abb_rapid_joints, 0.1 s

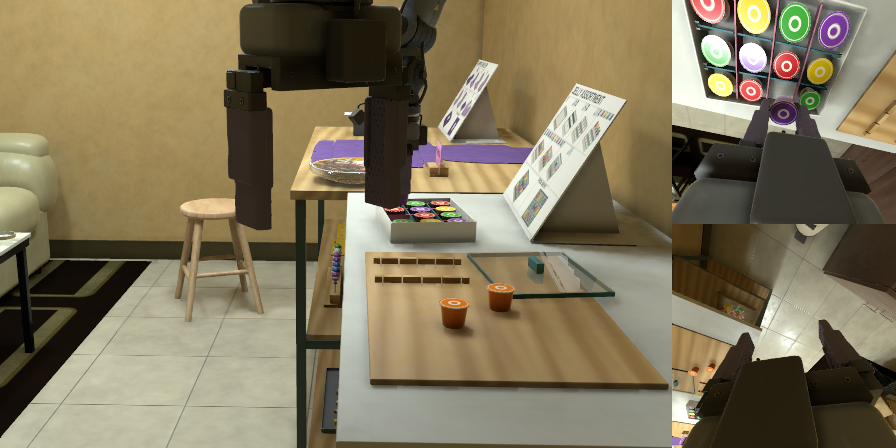R joints 82 25 -107 64 -69 2 131, 578 -213 279, 0 0 -100, 0 -100 0, 94. L joints -51 75 -60 96 23 -15 134, -130 481 95, 0 0 -100, 85 -53 0, 39. Torso joints 681. Base. Camera 1000 -517 389, -78 58 -24, 60 80 1
T_ROB_R: MoveAbsJ [81.8,24.6,-106.9,64.4,-68.5,1.9,131.3], vmax, fine, tool0;
T_ROB_R: g_MoveTo 94.0;
T_ROB_L: MoveAbsJ [-51.0,74.8,-60.3,96.3,23.0,-15.2,133.5], vmax, fine, tool0;
T_ROB_L: g_MoveTo 38.9;
Set_torso [680.6];
Set_base [0.0,0.0,0.0];

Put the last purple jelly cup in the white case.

T_ROB_L: MoveAbsJ [-50.5,73.5,-60.2,94.5,22.4,-14.6,133.3], vmax, fine, tool0;
T_ROB_L: g_MoveTo 37.7;
Set_base [-0.1,-0.1,0.0];
